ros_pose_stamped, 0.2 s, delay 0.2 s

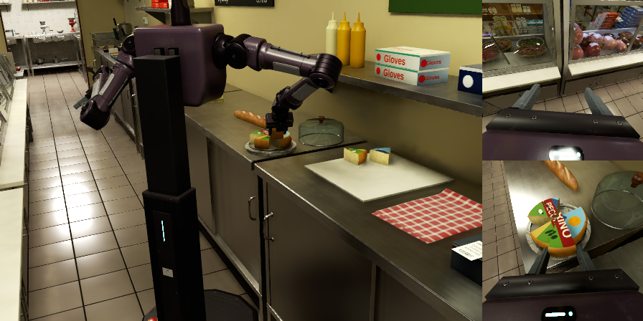R 421 -196 115, 60 37 -71, 52 -85 0, 52. L 115 628 252, -43 70 -57, 85 52 0, 89. Base. Camera -1421 -1027 688, 83 46 -33, 47 -88 -5
right_pose: {position: {x: 0.4212, y: -0.1962, z: 0.1145}, orientation: {x: -0.889, y: -0.251, z: -0.369, w: 0.104}}
right_gripper: {position: 0.0520}
left_pose: {position: {x: 0.1152, y: 0.6285, z: 0.2516}, orientation: {x: -0.433, y: -0.773, z: -0.228, w: 0.404}}
left_gripper: {position: 0.0892}
base: {forward: 0.0000, left: 0.0000, turn_left: 0.000}

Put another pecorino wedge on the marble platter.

right_pose: {position: {x: 0.4254, y: -0.1867, z: 0.1146}, orientation: {x: -0.878, y: -0.283, z: -0.367, w: 0.117}}
right_gripper: {position: 0.0448}
left_pose: {position: {x: 0.1147, y: 0.6285, z: 0.2516}, orientation: {x: -0.433, y: -0.773, z: -0.228, w: 0.404}}
